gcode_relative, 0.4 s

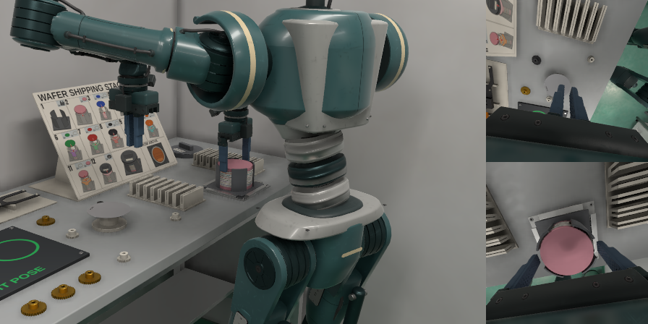R 392 -103 78, -1 -1 -100, 35 -94 1, 109. L 351 233 193, -1 0 -100, -94 -35 1, 12. Base. Camera -782 848 533, 74 -61 -29, -63 -77 4

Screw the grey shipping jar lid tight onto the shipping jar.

T1 G91 G1 X0.0 Y0.2 Z10.9 A0.0 B0.0 C0.0 S110.0
